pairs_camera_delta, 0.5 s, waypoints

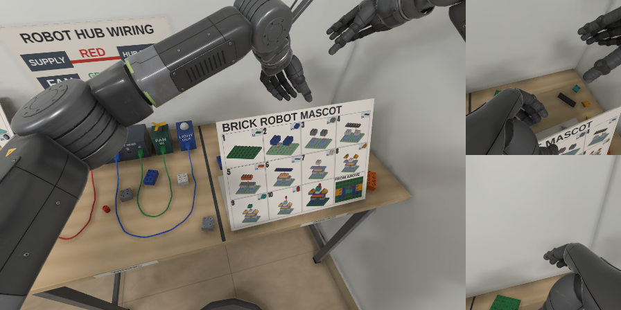R 242 -278 512, -62 38 68, 27 -71 65, 96, tips 15 -12 123, 21 106 124, 4 106 125, -13 107 122, -28 104 102. L 161 -146 496, 63 61 48, 15 50 -85, 44, tips 15 -17 124, 21 -76 125, 4 -76 125, -12 -77 122, -27 -79 109. Base. Head -9 45. Camera 572, 1 -67 -74

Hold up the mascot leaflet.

R: position x=+0 y=+0 z=+0 thumb thumb_x=+0 thumb_y=+0 thumb_z=+0 index index_x=+0 index_y=+0 index_z=+0 | L: position x=+1 y=+25 z=+15 grip=+1 thumb thumb_x=+0 thumb_y=+0 thumb_z=+0 index index_x=+0 index_y=+0 index_z=+0 middle middle_x=+0 middle_y=+0 middle_z=+0 ring ring_x=+0 ring_y=-1 ring_z=+0 little little_x=+0 little_y=+0 little_z=+0 | base forward=+0 left=+0 turn_left=+0.0 | head pan=+0.1 tilt=-0.1
